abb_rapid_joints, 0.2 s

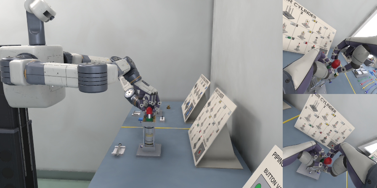R joints 88 19 -89 102 52 -90 87, 559 3 210, -1 -1 -100, 100 -8 -1, 35, tips 15 22 124, 24 72 126, 6 72 125, -10 40 65, -22 40 58. L joints 81 45 -112 106 126 16 33, 561 13 179, 0 -95 -30, -100 0 0, 2, tips 17 -35 124, 17 -59 125, 7 -45 62, -10 -43 56, -22 -42 51. Torso joints 711. Base. Camera 644 -1139 517, -10 97 -20, 99 10 -1
T_ROB_R: MoveAbsJ [88.0,19.2,-88.7,102.5,51.6,-90.1,87.5], vmax, fine, tool0;
T_ROB_R: g_MoveTo 35.0;
T_ROB_R: Set_thumb [14.9,21.9,124.3];
T_ROB_R: Set_index [23.7,71.9,125.7];
T_ROB_R: Set_middle [6.5,72.0,125.0];
T_ROB_R: Set_ring [-10.2,39.8,65.1];
T_ROB_R: Set_little [-21.8,39.7,58.4];
T_ROB_L: MoveAbsJ [81.2,45.4,-112.2,105.8,125.9,16.5,33.0], vmax, fine, tool0;
T_ROB_L: g_MoveTo 1.6;
T_ROB_L: Set_thumb [16.6,-35.0,124.3];
T_ROB_L: Set_index [16.6,-58.5,125.3];
T_ROB_L: Set_middle [6.7,-44.8,62.1];
T_ROB_L: Set_ring [-10.3,-42.8,56.2];
T_ROB_L: Set_little [-22.0,-42.2,50.8];
Set_torso [711.4];
Set_base [0.0,0.0,0.0];

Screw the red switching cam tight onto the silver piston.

T_ROB_R: MoveAbsJ [88.2,27.0,-88.2,104.5,58.1,-70.6,58.6], vmax, fine, tool0;
T_ROB_R: Set_thumb [15.0,21.4,124.3];
T_ROB_R: Set_index [23.6,71.8,125.7];
T_ROB_R: Set_middle [6.5,72.5,125.4];
T_ROB_R: Set_ring [-10.2,39.8,65.9];
T_ROB_R: Set_little [-21.5,39.7,58.8];
T_ROB_L: MoveAbsJ [82.2,45.3,-112.8,106.2,126.9,16.7,32.5], vmax, fine, tool0;
T_ROB_L: g_MoveTo 0.0;
T_ROB_L: Set_thumb [20.5,-61.6,113.3];
T_ROB_L: Set_index [21.3,-31.7,112.6];
T_ROB_L: Set_middle [6.6,-44.9,62.2];
T_ROB_L: Set_ring [-10.5,-43.1,56.1];
T_ROB_L: Set_little [-21.6,-42.2,50.7];
Set_torso [707.9];
